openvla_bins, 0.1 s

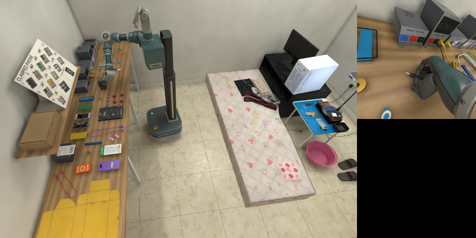R -729 -288 1864, -11 74 66, -86 -40 31, 0, tips 18 36 105, 20 55 107, 7 44 68, -10 40 60, -21 40 54. Base. Camera 1305, -1 -60 -80

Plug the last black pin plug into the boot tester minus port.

128 128 128 128 128 128 0 129 131 126 129 125 126 128 128 128 128 128 128 128 128 128 128 128 128
